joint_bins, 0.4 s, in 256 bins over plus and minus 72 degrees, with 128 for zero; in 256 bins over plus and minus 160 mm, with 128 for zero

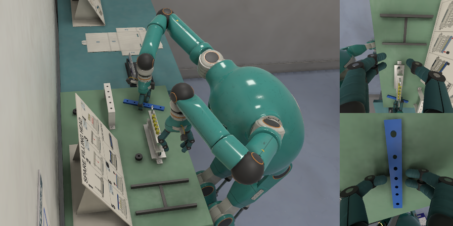R joints 108 102 -80 137 -82 78 2, 366 -294 4, 0 0 -100, -54 -84 0, 34, tips 0 -26 129, 12 25 130, -12 25 131. L joints 133 75 -68 115 -60 102 65, 407 164 193, 0 0 -100, 98 -17 0, 42, tips 0 30 146, 12 -29 147, -12 -29 147. Torso joints 370. Base. Camera 856 1053 1202, -32 -69 -65, -93 35 8

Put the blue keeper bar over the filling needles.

128 128 128 128 128 128 128 53 128 131 128 128 124 128 128 124 128 128 128 128 128 128 128 128 85 128 128 128 128 128 128 128 128 128 128 128 128 128
